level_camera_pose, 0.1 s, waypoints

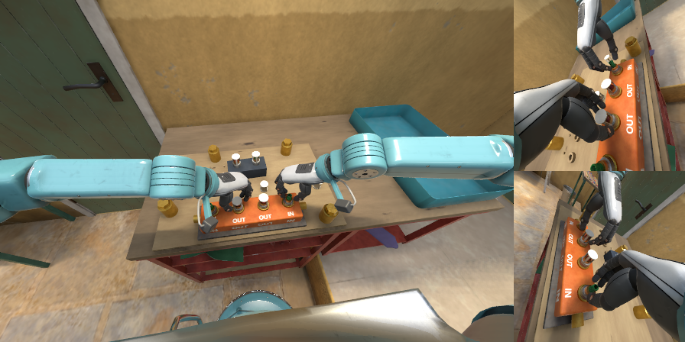R 97 427 255, 0 100 0, -89 0 46, 23, tips 15 28 124, 24 66 125, 6 66 126. L -56 428 234, 0 100 0, -70 0 -71, 37, tips 15 -21 124, 24 -72 126, 6 -73 126. Base. Head -8 51. Camera 536, 0 78 63, 100 0 0
R524607314500600500411500546023t500500500i500500500m500500500 L486607308500600500430500429037t500500500i500500500m500500500 B500500500 E500500

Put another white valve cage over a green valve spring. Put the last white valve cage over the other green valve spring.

R524605314500600500412500548022i501499500m500499500 L486605308500600500429500430037i500501500m500501500 E504498
